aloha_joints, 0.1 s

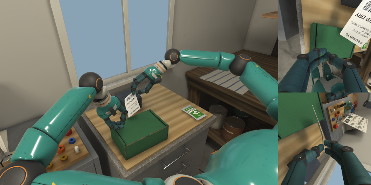R joints 117 51 -74 83 121 -48 -24, 594 71 1075, 17 76 -63, 17 61 78, 0, tips 0 -9 145, 12 5 147, -12 6 146. L joints 102 87 -57 111 -64 81 -32, 469 207 1033, 8 -37 -92, 9 -92 38, 0, tips 0 7 145, 12 -2 146, -12 -2 146. Torso joints 413. Base. Camera -37 392 1504, 75 -41 -53, -49 -87 -3
[1.779, 1.514, -0.996, 1.934, -1.115, 1.413, -0.565, 0.00, 0.000, 0.007, 0.145, 0.012, -0.002, 0.146, -0.012, -0.002, 0.146, 2.045, 0.891, -1.296, 1.447, 2.104, -0.835, -0.415, 0.00, 0.000, -0.009, 0.145, 0.012, 0.005, 0.147, -0.012, 0.006, 0.146, 0.413, 0.000, 0.000, 0.000]

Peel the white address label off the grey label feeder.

[1.779, 1.509, -0.997, 1.935, -1.118, 1.411, -0.559, 0.00, 0.000, 0.005, 0.144, 0.012, -0.002, 0.146, -0.012, -0.002, 0.146, 2.041, 0.784, -1.244, 1.313, 2.213, -1.037, -0.601, 0.00, 0.000, -0.006, 0.143, 0.012, 0.002, 0.146, -0.012, 0.004, 0.146, 0.412, 0.000, 0.000, 0.000]
